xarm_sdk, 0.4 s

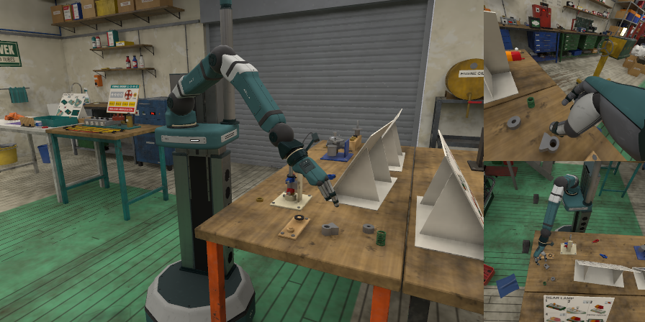R 391 660 125, -23 47 -85, 90 43 0, 27, tips 15 18 124, 15 76 126, 6 44 74. Base. Camera 1279 711 471, -91 -33 -26, -33 94 -2
arm.set_servo_cartesian([391.1, 659.9, 124.6, -179.7, -31.9, 115.4])
arm.set_gripper_position(240)
arm.move_thumb(15.0, 17.9, 124.3)
arm.move_index(14.7, 76.3, 125.8)
arm.move_middle(6.2, 43.6, 74.0)
base.move(0.0, 0.0, 0.0)

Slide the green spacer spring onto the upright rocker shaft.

arm.set_servo_cartesian([391.3, 659.8, 124.9, -179.8, -31.8, 115.4])
arm.set_gripper_position(241)
arm.move_thumb(14.7, 17.9, 124.3)
arm.move_index(14.5, 76.0, 125.7)
arm.move_middle(6.1, 43.8, 73.5)
base.move(61.5, 3.7, 7.1)
